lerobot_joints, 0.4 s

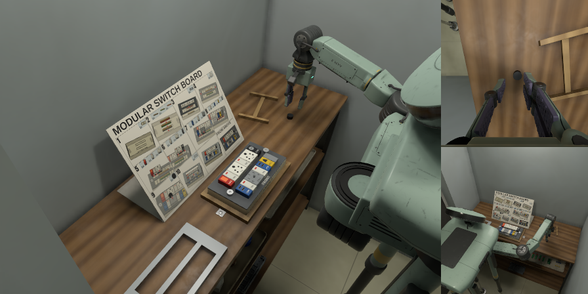R joints 96 101 -80 82 -80 101 -102, 559 -461 879, 0 0 -100, 100 0 0, 35. Torso joints 560. Base. Camera 235 497 1566, 41 -60 -69, -82 -57 1
{"j1.pos": 96.2, "j2.pos": 100.8, "j3.pos": -80.5, "j4.pos": 82.3, "j5.pos": -80.2, "j6.pos": 101.0, "j7.pos": -101.8, "grip.pos": 29, "t1.pos": 560.3, "forward.pos": 0.0, "left.pos": 0.0, "turn_left.pos": 0.0}

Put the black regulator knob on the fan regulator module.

{"j1.pos": 96.2, "j2.pos": 100.5, "j3.pos": -80.7, "j4.pos": 82.6, "j5.pos": -80.8, "j6.pos": 100.4, "j7.pos": -101.6, "grip.pos": 29, "t1.pos": 560.3, "forward.pos": 0.1, "left.pos": 0.0, "turn_left.pos": 0.0}
